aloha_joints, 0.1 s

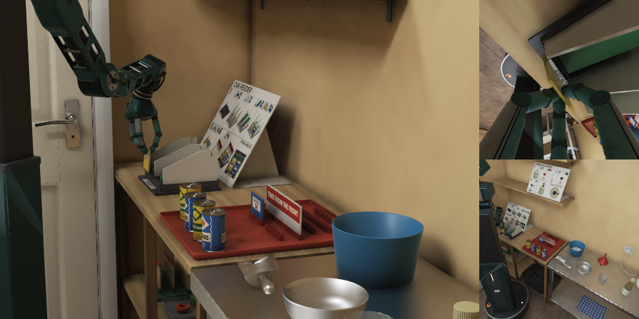R joints -5 31 68 24 -101 111, 512 47 100, -19 -28 -94, -11 -95 30, 1, tips 0 -6 151, 11 6 152, -7 4 152. Torso joints 821. Base. Camera -1314 -1400 587, 83 51 -22, 52 -85 1
[-0.093, 0.544, 1.186, 0.421, -1.755, 1.930, 0.01, 0.000, -0.006, 0.151, 0.011, 0.006, 0.152, -0.007, 0.004, 0.152, 0.821, 0.000, 0.000, 0.000]

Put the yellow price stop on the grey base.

[-0.102, 0.530, 1.188, 0.389, -1.728, 1.876, 0.00, 0.000, 0.002, 0.147, -0.001, -0.001, 0.145, 0.004, -0.002, 0.145, 0.821, 0.000, 0.000, 0.000]
